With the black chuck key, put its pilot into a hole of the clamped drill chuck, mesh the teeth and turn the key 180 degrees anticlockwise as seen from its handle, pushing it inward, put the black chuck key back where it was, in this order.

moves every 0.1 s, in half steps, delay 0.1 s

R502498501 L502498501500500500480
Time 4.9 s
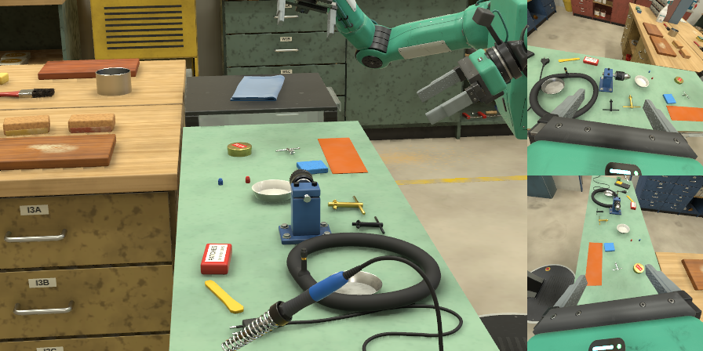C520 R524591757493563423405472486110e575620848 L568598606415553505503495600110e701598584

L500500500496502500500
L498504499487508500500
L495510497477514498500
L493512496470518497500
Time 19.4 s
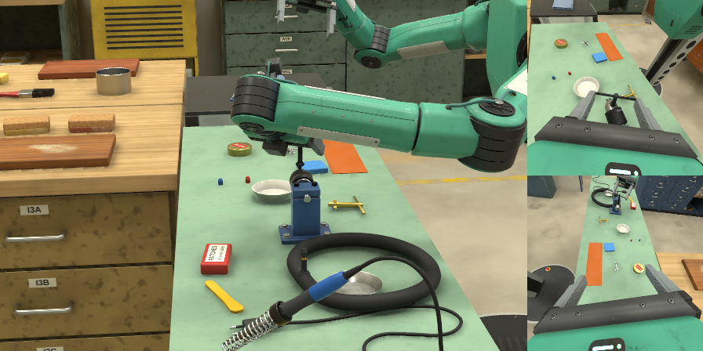C520 R524591756493563423405472486110e575620848 L516620622533558575591501459073e591602582

L504506502
L501506503
L501498503
hold
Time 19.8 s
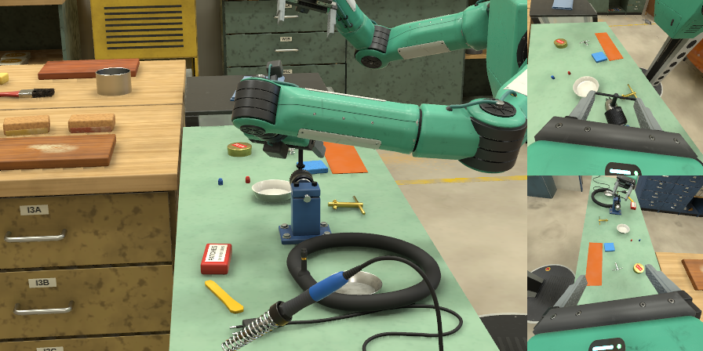C520 R524591756493563423405472486110e575620848 L517621622533557575591501459073e591602582

hold
hold
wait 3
L502502501
L502502501499496502500
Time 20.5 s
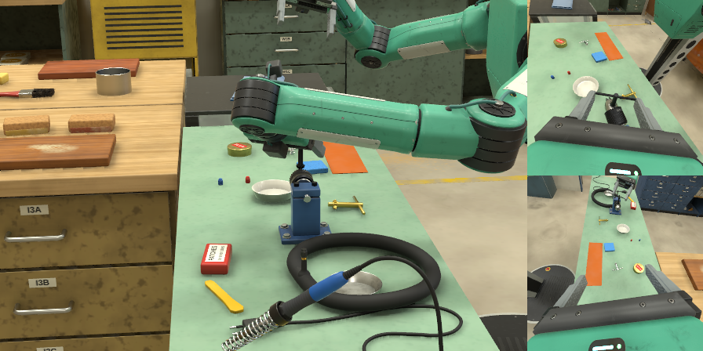C520 R524591756493563423405472486110e575620848 L517621622533557575591501459073e591602582

L502504501499486502500
L501502503497478501500
L502502501500474500500
L502502501500474500500
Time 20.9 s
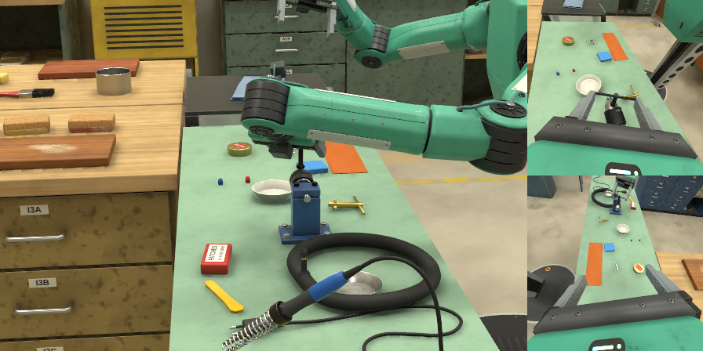C520 R524591756493563423405472486110e575620848 L517622622525558578595501469073e595602580

L502498501500474500500
L502498501499474502500
L504500502499474502500
L501500503500480500500
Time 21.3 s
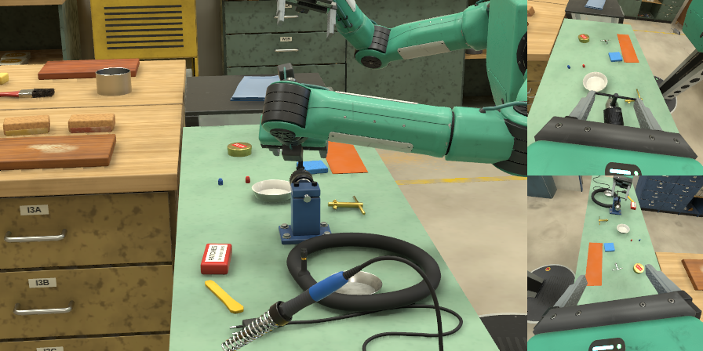C520 R524591756493563423405472486110e575620848 L517622622512558581599501485073e603602576

hold
L502500501500496500500
hold
hold
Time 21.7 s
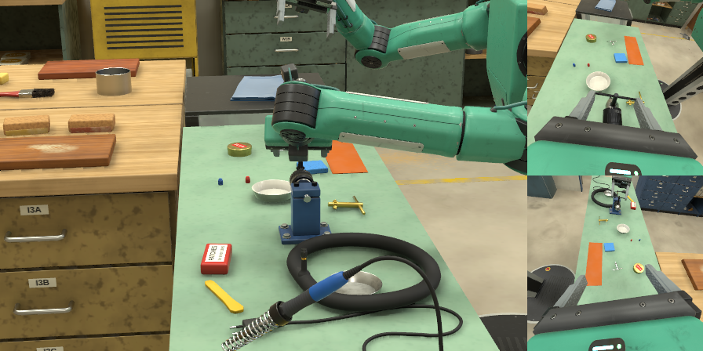C520 R524591756493563423405472486110e575620848 L517622622504558582600500495073e607601574

hold
L501498503500500500506
L502498505497500501500
L502498505490500502500
L503496504481500502500
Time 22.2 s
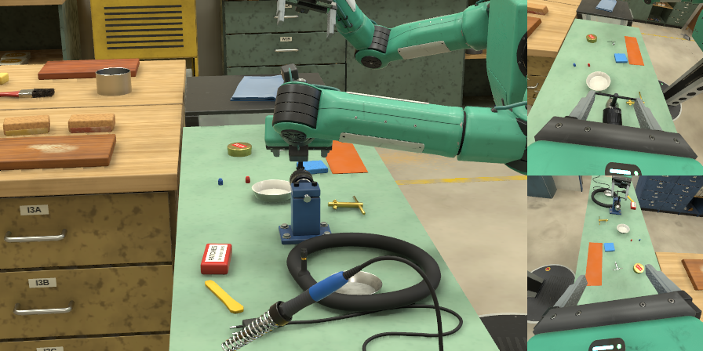C520 R524591756493563423405472486110e575620848 L517622622504558581600500495073e607601574

L503496504472500502500
L503496504468500502506
L503496504466500501500
L502496505464500500500
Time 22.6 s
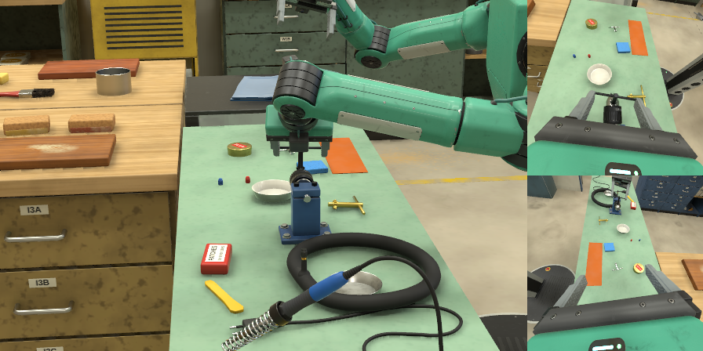C520 R524591756493563423405472486110e575620848 L517622622503572569600501495074e606599574

L504496506463500502500
L504496506463500502500
L502496505464500500500
L503496504466502501500
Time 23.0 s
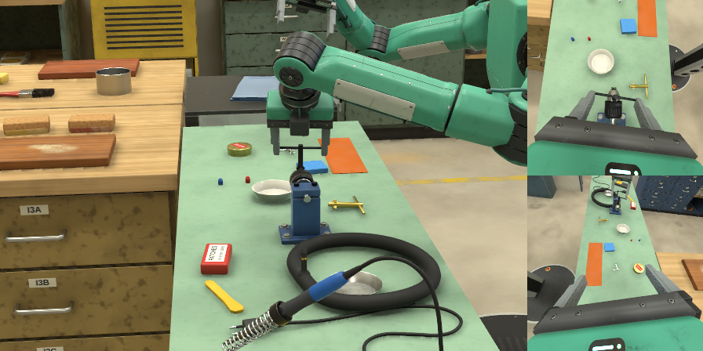C520 R524591756493563423405472486110e575620848 L517622622502588548600501495074e604597575

L503496504466502501500
L503496504463500502500
L505496504463500502500
L502498505464500500500
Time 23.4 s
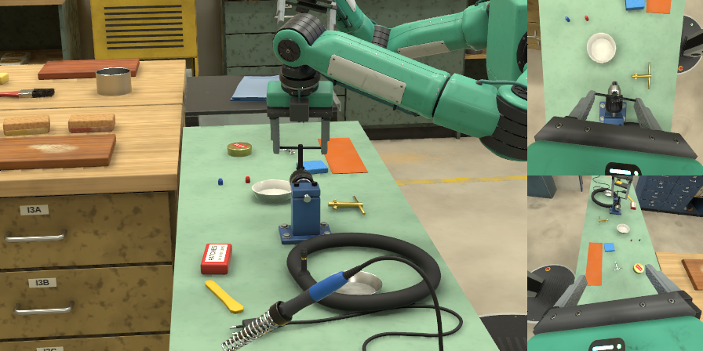C520 R524591756493563423405472486110e575620848 L517622621501597524600500495074e599595577

L503498504471500499500
L503498504478500500500e480490510
L504500506487500500500
hold
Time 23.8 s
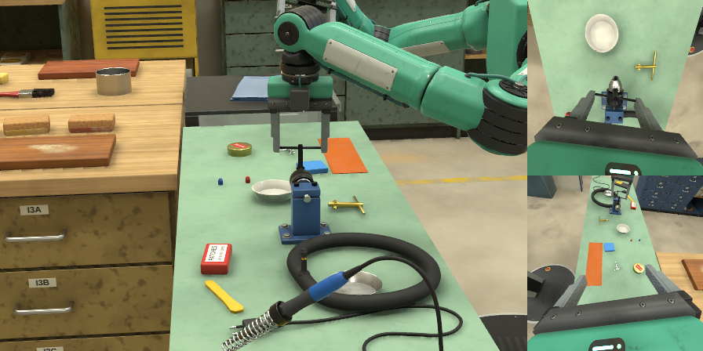C520 R524591756493563423405472486110e575620848 L517622621500600502600500495074e596594579

hold
hold
L505500504501502498490
L503504504
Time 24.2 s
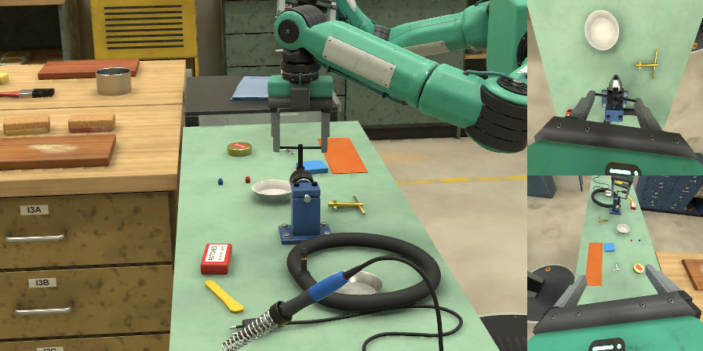C520 R524591756493563423405472486110e575620848 L517622621500600499600500495073e595593579

L503506504500498500500
L503506504500480500500
L503506504503460499500
L505506504503438499500
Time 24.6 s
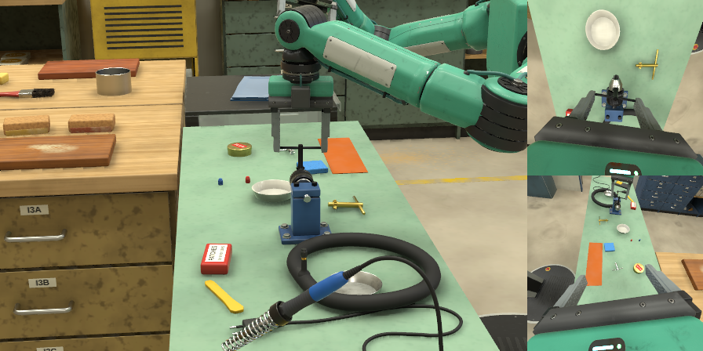C520 R524591756493563423405472486110e575620848 L517622621499600499600501499073e595593579

L505506504502424501500
L505506504500416500500
L505506504501416498500
L505506504503414499500
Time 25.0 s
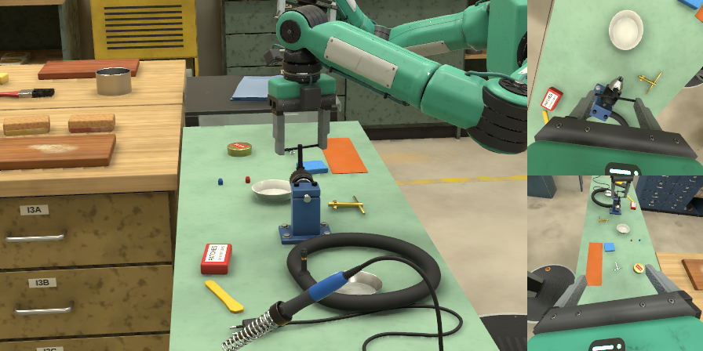C520 R524591756493563423405472486110e575620848 L517622621499600500588501548073e596594579

L505506504502414501500
L504506506500416500500
L504506506501416498500
L502504505503414499500
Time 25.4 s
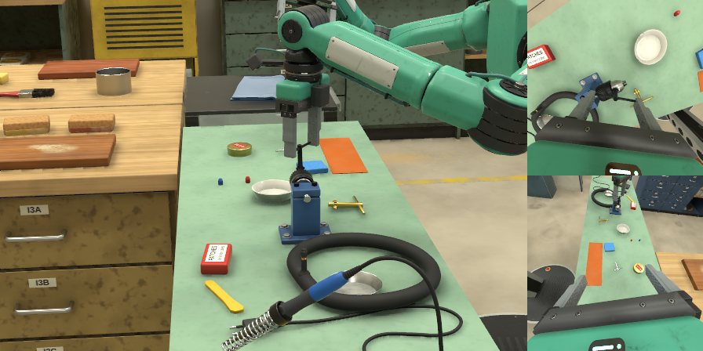C520 R524591756493563423405472486110e575620848 L517622622498600499545501589073e596594579

L502506505503414499500
L502506505503414499500
L502506505502414501500
L502504505502416501500
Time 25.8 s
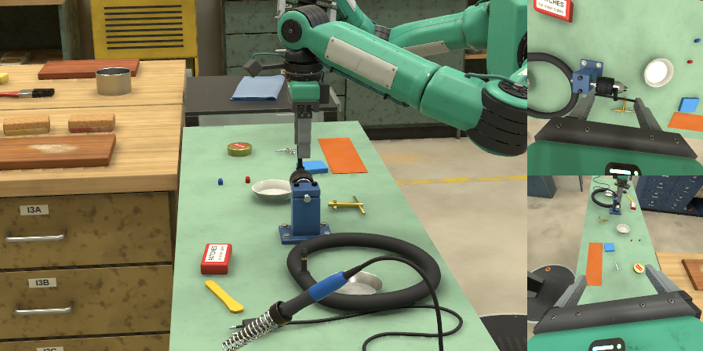C520 R524591756493563423405472486110e575620848 L517622622499600499486501599073e595595579

L500504504503416499500
L500506504504416500500
L500506504504414502500
L500504504502414501500
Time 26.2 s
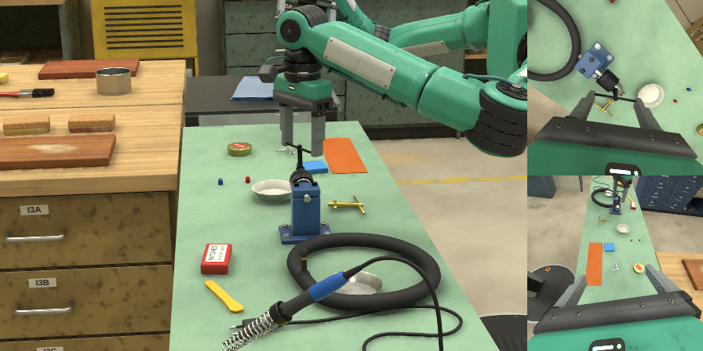C520 R524591757493563423405472486110e575620848 L517622623499600499433500574073e595595580

L499504502502416501500
L499504502502430501500
L499504502502444501500
L502504501502466501500
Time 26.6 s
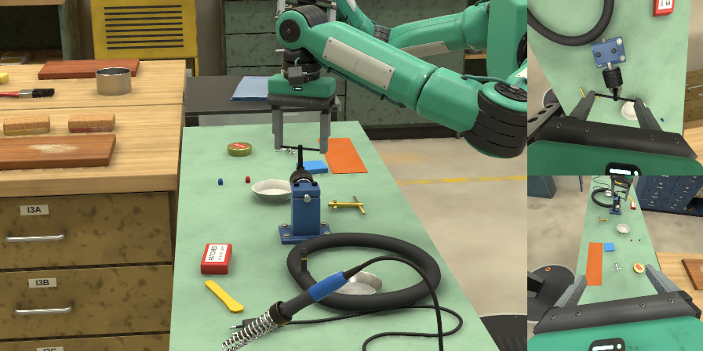C520 R524591757493563423405472486110e575620848 L517622623499600498404500526073e594596580

hold
hold
hold
L502494501
L502488501
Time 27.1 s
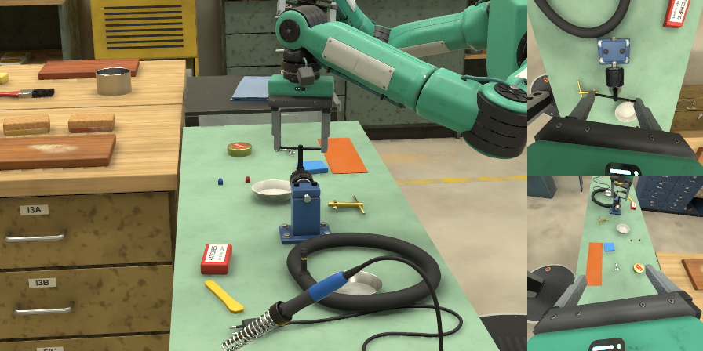C520 R524591757493563423405472486110e575620848 L517622623499600498401499512073e594596580

L502480501
L503474499
L505464498499508506500
L510456498497518510500
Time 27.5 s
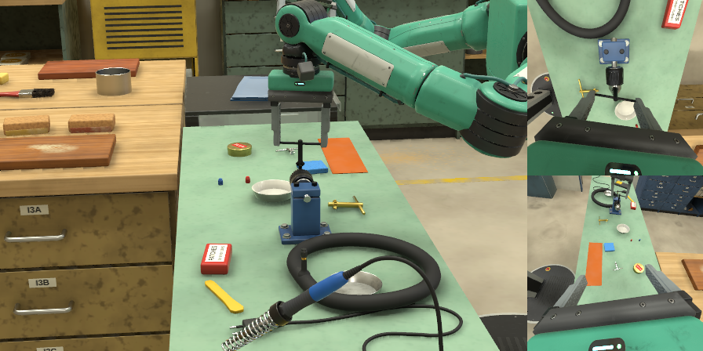C520 R524591756493563423405472486110e575620848 L517619623499600499401499512073e594595580

L522456495497526514500
L533464492496532518500
L538480490493534519500
L538498490493534519500
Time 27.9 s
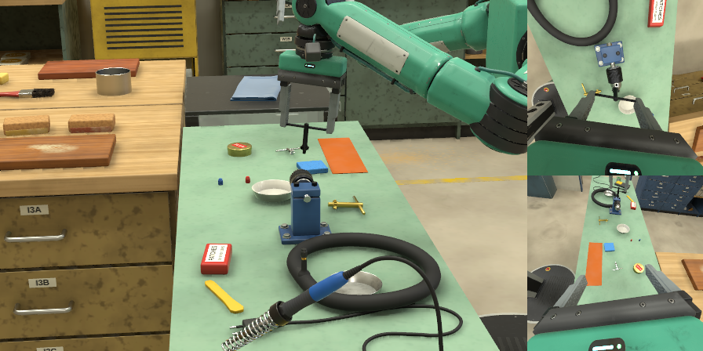C520 R524591756493563423405472486110e575620848 L520611621489599498405490529073e599593577

L537514489491534518500
L535522488491534518500
L532526489489534517500
L531530491489534517500
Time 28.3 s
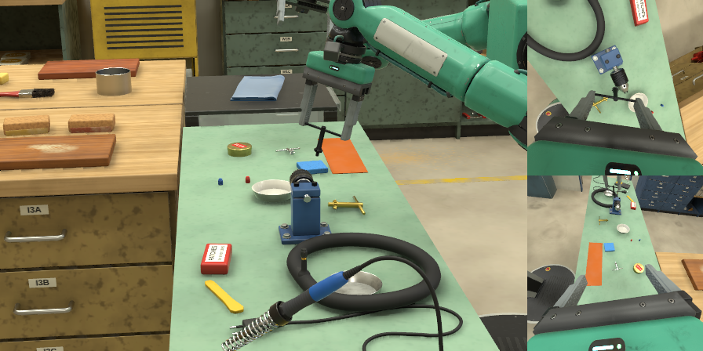C520 R524591756493563423405472486110e575620848 L528613619475597496417480552073e613593571

L530532493487532518500
L530536493486532520500
L529536492484532519500
L529536490485532517500
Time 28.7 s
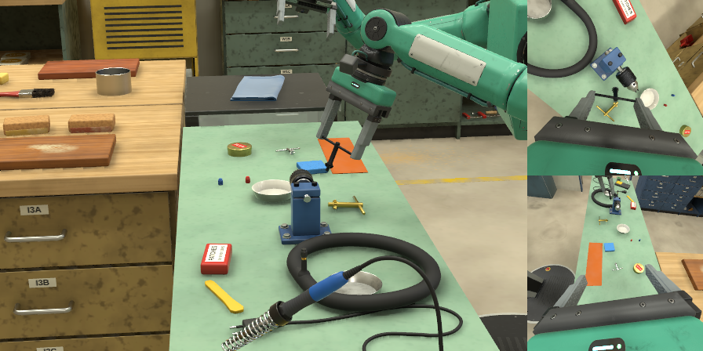C520 R524591756493563423405472486110e575620848 L533620616461592495435476572073e629592567

L529538492483530516500
L529540492482530518500
L527540491480530519500
L526540488480530519500
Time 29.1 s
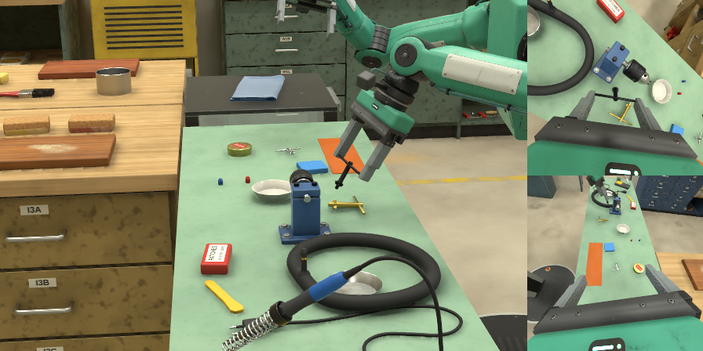C520 R524591756493563423405472486110e575620848 L539629614449586495456479587073e644589566

L525542490478528518500e555484507
L524542492478526518500e547486508
L522538495480524514500e537488507
L520534496482520514500
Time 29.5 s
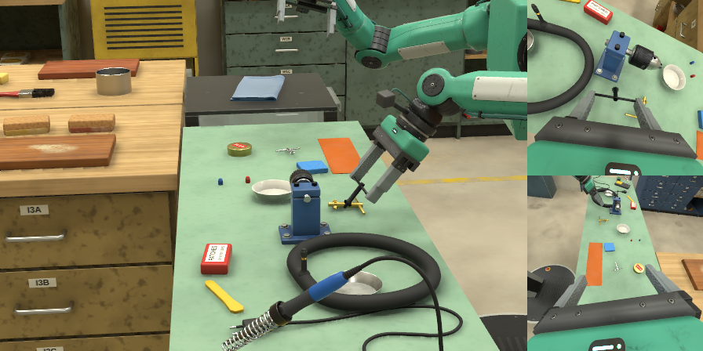C520 R524591756493563423405472486110e575620848 L543637612438578494475488596073e657585567

L514530498486514511500
L509524500490510506500
L504514502
L502502501497502501500
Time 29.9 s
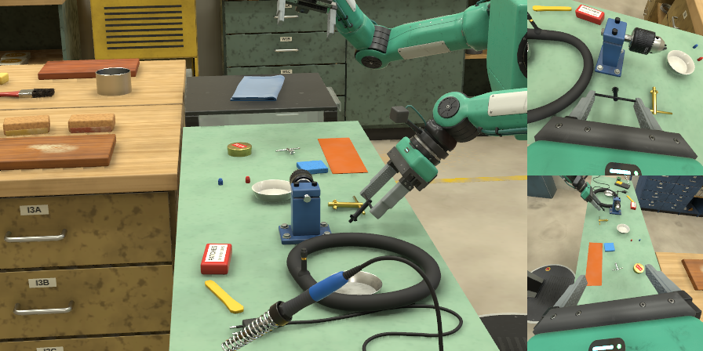C520 R524591756493563423405472486110e575620848 L547645611430572493489499599073e662582568

hold
hold
L507504504499500502500
L512508503
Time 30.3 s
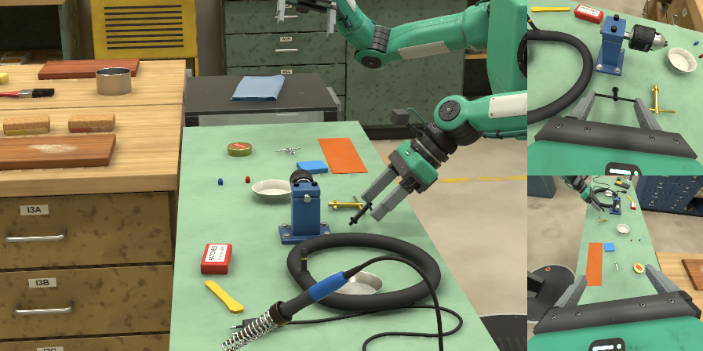C520 R524591756493563423405472486110e575620848 L547646611430571493490500600073e662582568

L514508503
L513506502
L513508502
L514508503
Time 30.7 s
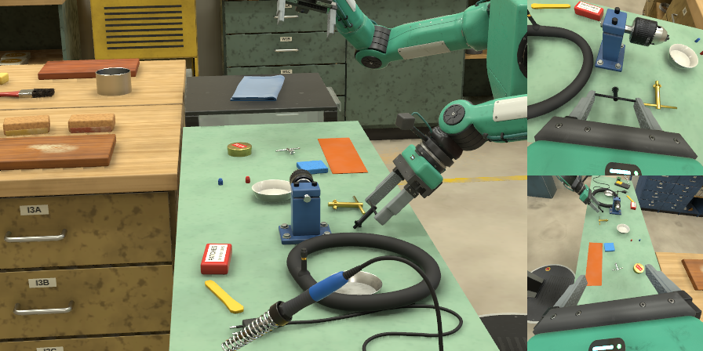C520 R524591756493563423405472486110e575620848 L549648611430571493490500600073e663582569

L514510503
L514512503
L512512503500500500500
L508512502
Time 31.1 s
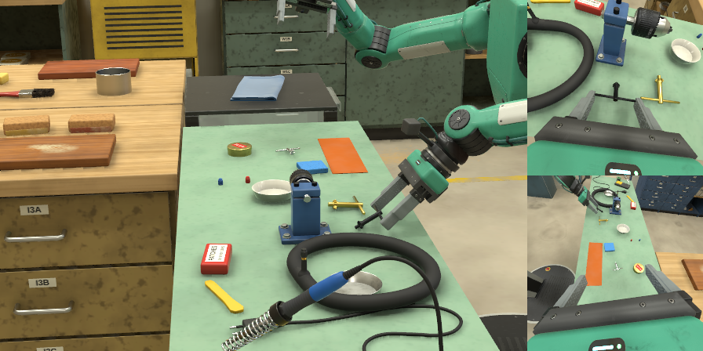C520 R524591756493563423405472486110e575620848 L551650611430571493490500600073e665581569

L506510501
L506508501
L504504502
hold
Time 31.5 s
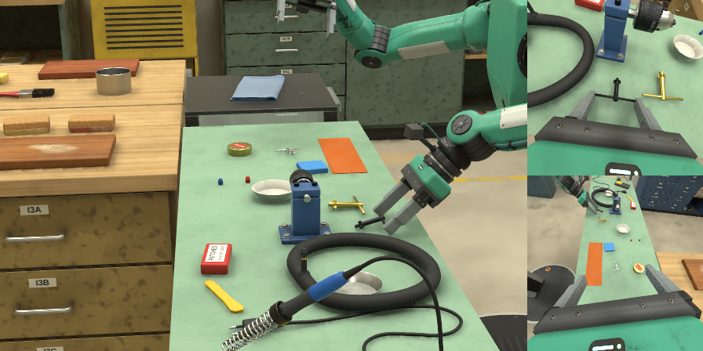C520 R524591756493563423405472486110e575620848 L552652611429570493490500600073e665581569

hold
hold
L502498501500500500515
hold
hold
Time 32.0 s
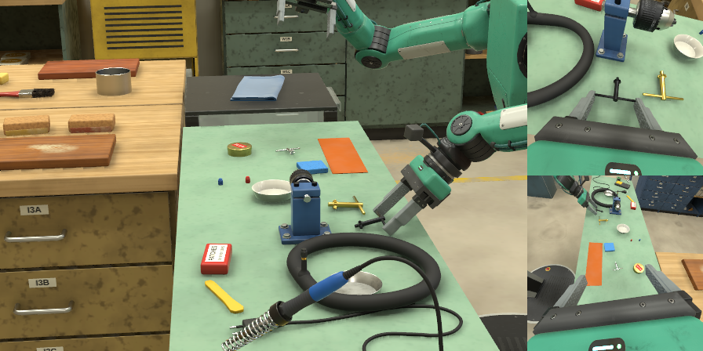C520 R524591756493563423405472486110e575620848 L552653611429570493490500600079e665581569

hold
L501492503
L501482503
L502466501501498498500
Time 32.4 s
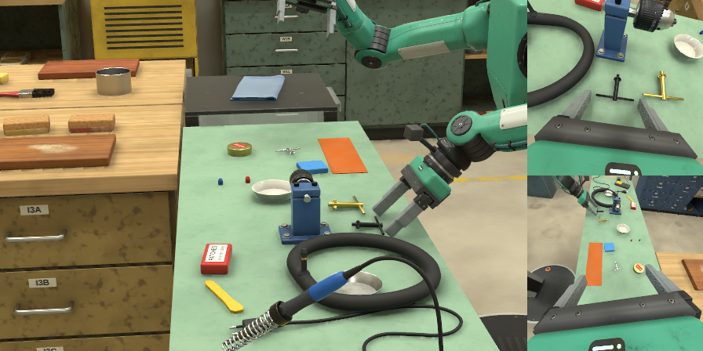C520 R524591756493563423405472486110e575620848 L552652611429571493490500600088e665581569

L500450500500492496500
L490434493500486491500
L476424481502478487500
L466416474500474487500
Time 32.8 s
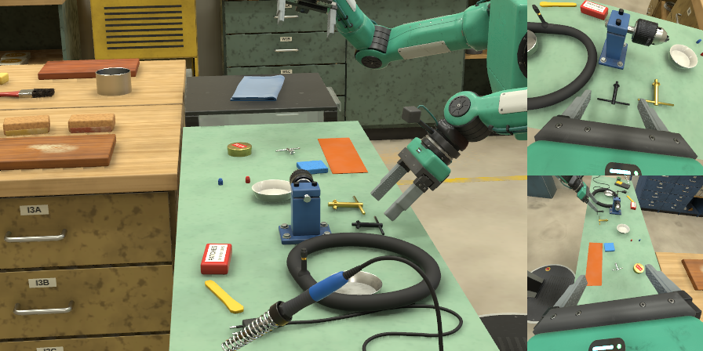C520 R524591756493563423405472486110e575620848 L551643611432573490485500599088e665580569

L463414475500472487500
L476420486500474487500
L492430498499476488500
L505446507497480492500
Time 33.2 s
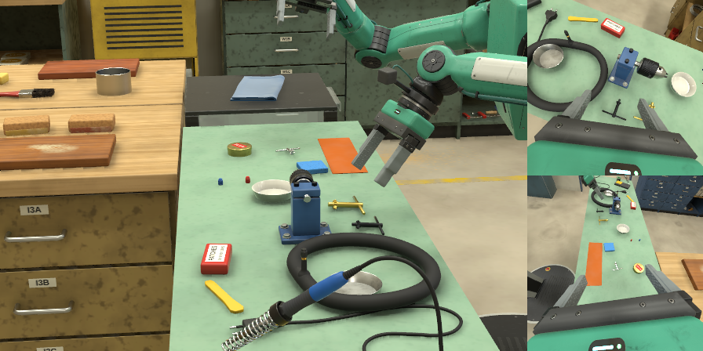C520 R524591756493563423405472486110e575620848 L544626606443579478467502594088e653585567

L513462511496484494500
L513478509497488496500
hold
hold
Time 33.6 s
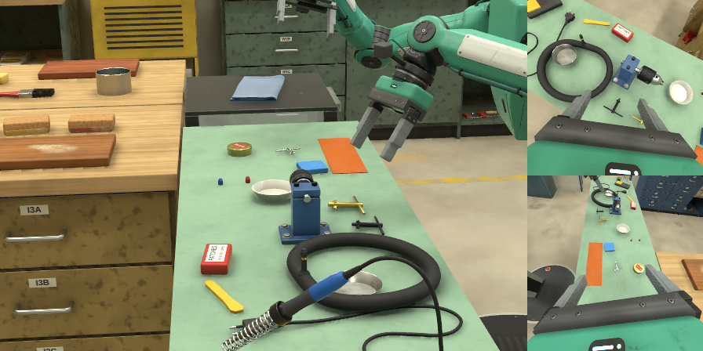C520 R524591756493563423405472486110e575620848 L546618607450582471456505589088e645588566

L504498502
hold
hold
hold
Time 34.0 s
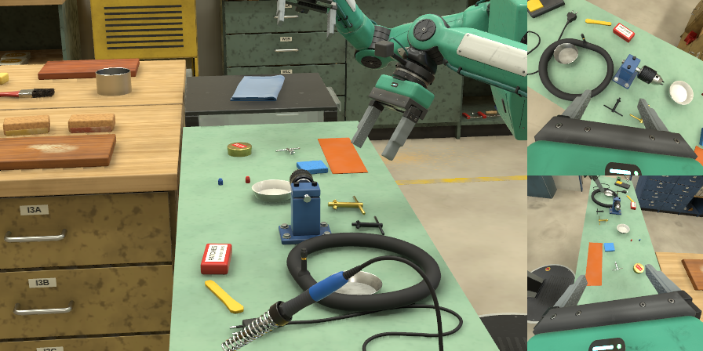C520 R524591756493563423405472486110e575620848 L546618608451582470455505589088e645588566

hold
hold
hold
hold
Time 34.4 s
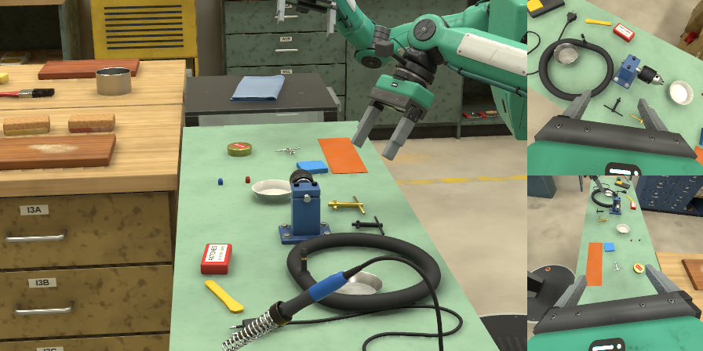C520 R524591756493563423405472486110e575620848 L546618608451582470455505589088e645588566

done
